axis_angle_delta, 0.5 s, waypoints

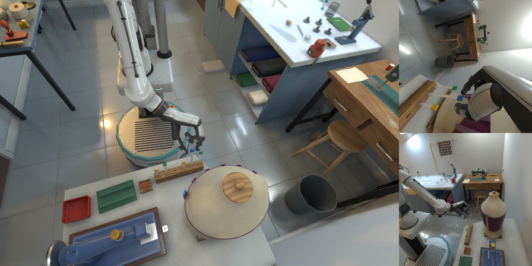R 609 217 207, 67 13 -73, -18 98 1, 14, tips 30 42 177, 30 93 178, 9 62 106, -14 57 94, -30 54 89. Camera 949 143 881, -52 15 -84, 17 98 7

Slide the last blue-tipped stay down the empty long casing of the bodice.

position: 0.0 0.0 0.0; gripper: 0.0; thumb: -0.1 1.1 0.0; index: 0.1 -1.0 -0.2; middle: 0.0 0.0 0.0; ring: 0.0 0.0 0.0; little: 0.0 0.0 0.0
